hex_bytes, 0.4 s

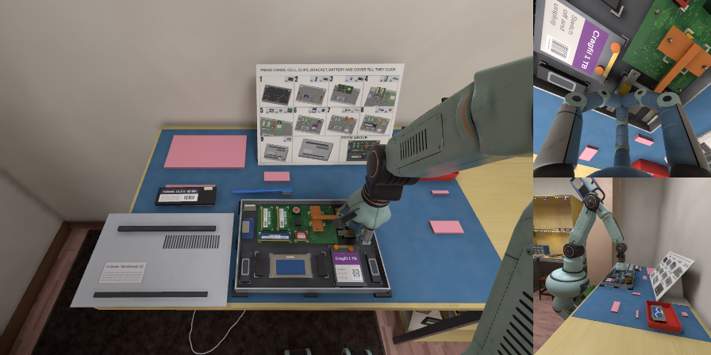R 229 606 306, 1 100 0, 0 0 100, 0, tips 0 -8 134, 7 4 134, -6 4 134. Base. Head 0 52. Camera 648, 0 79 62, 100 0 0

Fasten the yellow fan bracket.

801800872800800800FFF80080A7EA7EA7F47DF8247EB7E2800800800800800
